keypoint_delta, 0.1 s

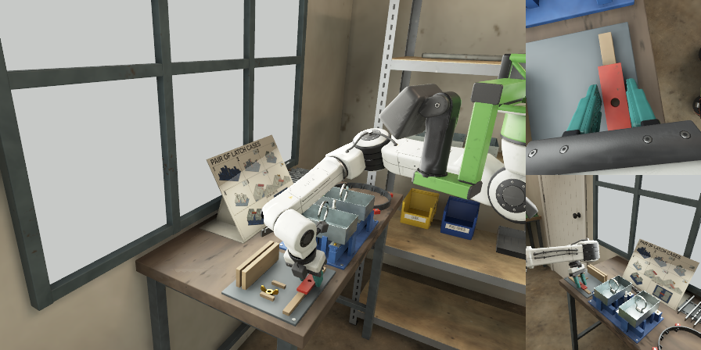R 146 607 864, 26 87 42, 85 0 -52, 36. Base. Camera 630, 1 34 94, 100 -2 0

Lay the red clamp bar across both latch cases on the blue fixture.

R500500500531500481470500519 B500500500
